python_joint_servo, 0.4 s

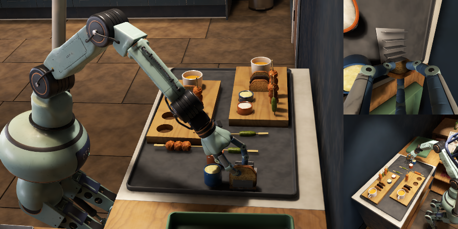R joints 29 36 82 46 28 -34, 626 -279 872, 57 0 -82, 71 -50 49, 28, tips 0 -22 146, 19 11 146, -19 11 147. Torso joints 179. Base. Camera 717 -1623 1837, -18 85 -50, 98 16 -7
arm.servo_j([0.505, 0.629, 1.430, 0.807, 0.492, -0.593])
arm.gripper.move(0.028)
arm.move_thumb(0.000, -0.022, 0.146)
arm.move_index(0.019, 0.011, 0.146)
arm.move_middle(-0.019, 0.011, 0.147)
torso.move(0.179)
base.move(0.000, 0.000, 0.000)

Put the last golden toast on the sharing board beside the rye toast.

arm.servo_j([0.504, 0.628, 1.429, 0.805, 0.493, -0.592])
arm.gripper.move(0.018)
arm.move_thumb(0.000, -0.018, 0.146)
arm.move_index(0.015, 0.008, 0.146)
arm.move_middle(-0.014, 0.009, 0.147)
